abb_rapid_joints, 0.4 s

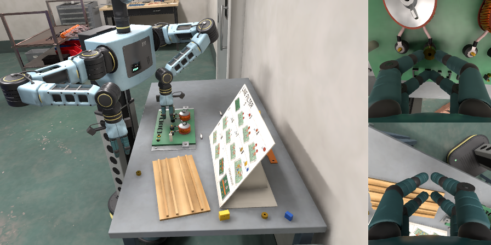R joints 87 107 -90 133 -92 87 62, 300 -400 150, 0 0 -100, -81 59 0, 3, tips 19 -9 131, 19 9 131, -19 9 131, -19 -10 131. L joints 101 10 -123 132 -103 60 64, 223 24 45, -1 0 -100, 52 -85 -1, 12, tips 19 14 130, 19 -14 131, -19 -5 127, -19 5 127. Torso joints 749. Base. Camera 882 -922 713, -44 73 -53, 87 48 -6
T_ROB_R: MoveAbsJ [86.7,107.5,-90.4,133.4,-91.6,86.9,62.3], vmax, fine, tool0;
T_ROB_R: g_MoveTo 2.6;
T_ROB_R: Set_thumb [18.7,-9.3,130.9];
T_ROB_R: Set_index [18.6,9.4,131.3];
T_ROB_R: Set_middle [-18.6,9.1,131.1];
T_ROB_R: Set_ring [-18.6,-9.7,131.0];
T_ROB_L: MoveAbsJ [100.5,10.0,-122.7,132.2,-103.3,60.2,64.1], vmax, fine, tool0;
T_ROB_L: g_MoveTo 12.0;
T_ROB_L: Set_thumb [19.0,13.8,129.9];
T_ROB_L: Set_index [18.6,-14.4,131.1];
T_ROB_L: Set_middle [-18.6,-4.6,127.1];
T_ROB_L: Set_ring [-18.6,4.9,127.2];
Set_torso [748.8];
Set_base [0.0,0.0,0.0];

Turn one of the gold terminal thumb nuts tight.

T_ROB_R: MoveAbsJ [86.7,107.5,-90.4,133.4,-91.6,86.8,62.3], vmax, fine, tool0;
T_ROB_R: g_MoveTo 2.9;
T_ROB_R: Set_thumb [18.7,-9.5,131.0];
T_ROB_R: Set_index [18.6,10.0,130.7];
T_ROB_R: Set_middle [-18.6,9.3,131.0];
T_ROB_R: Set_ring [-18.6,-9.4,130.9];
T_ROB_L: MoveAbsJ [102.7,10.0,-124.3,133.6,-103.4,58.3,42.7], vmax, fine, tool0;
T_ROB_L: g_MoveTo 0.0;
T_ROB_L: Set_thumb [18.5,-13.1,114.9];
T_ROB_L: Set_index [18.6,26.6,101.6];
T_ROB_L: Set_middle [-18.6,23.8,105.2];
T_ROB_L: Set_ring [-18.6,-23.6,105.2];
Set_base [0.2,0.0,0.0];
